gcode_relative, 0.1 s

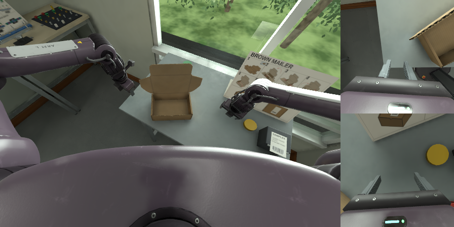R 430 -350 80, 28 -21 -94, -69 -73 -4, 94. L 526 234 152, 14 1 -99, -61 -79 -9, 36. Base. Head 0 63. Camera 119 -1 680, 45 0 -89, 0 -100 0

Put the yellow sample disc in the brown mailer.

T1 G91 G1 X-7.7 Y-18.3 Z-3.4 A0.4 B0.2 C-4.1 S93.6
